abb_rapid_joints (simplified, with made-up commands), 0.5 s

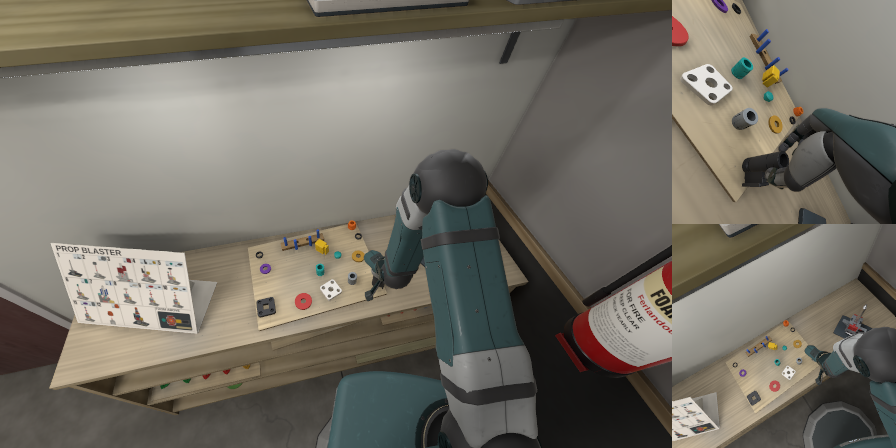R joints -18 52 125 -36 -24, 504 145 85, 15 -21 -97, 80 60 0, 17, tips 15 24 124, 15 69 126, 6 44 74. Torso joints 781. Base. Head 11 51. Camera 14 187 927, 61 12 -78, 19 -98 0
MoveAbsJ [-18.0,52.2,124.6,-36.1,-23.8], v10, fine, tool0;
g_MoveTo 17.0;
Set_thumb [15.5,24.1,124.3];
Set_index [15.2,68.6,125.7];
Set_middle [6.5,43.6,73.8];
Set_torso [780.8];
Set_base [0.0,0.0,0.0];
Set_head [10.8,51.3];

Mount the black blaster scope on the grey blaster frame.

g_MoveTo 0.0;
Set_thumb [15.9,32.1,123.5];
Set_index [16.6,57.4,124.1];
Set_middle [6.5,43.7,72.9];
